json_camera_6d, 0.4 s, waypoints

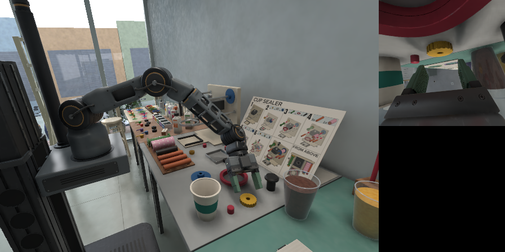R 194 204 595, 16 89 -43, 99 -11 13, 65. Base. Camera 452, -7 -95 -32
{"arm": {"position": [0.194, 0.204, 0.595], "rotation": [-0.069, 0.446, 0.893, 0.985, -0.111, 0.131], "gripper": 0.065}, "base": [0.000, 0.000, 0.000]}

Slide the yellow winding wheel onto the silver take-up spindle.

{"arm": {"position": [0.199, 0.237, 0.594], "rotation": [-0.067, 0.445, 0.893, 0.985, -0.113, 0.130], "gripper": 0.065}, "base": [0.000, 0.000, 0.000]}
